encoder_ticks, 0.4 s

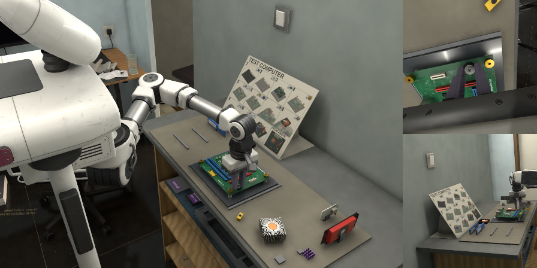R joints -52 100 88 125 81 86 17, 626 -73 55, 0 0 -100, -100 -2 0, 18. Torso joints 595. Base. Camera 84 -765 827, 42 72 -55, 86 -50 0
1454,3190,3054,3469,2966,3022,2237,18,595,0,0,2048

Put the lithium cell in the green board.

1454,3190,3055,3470,2967,3021,2237,33,595,0,0,2048
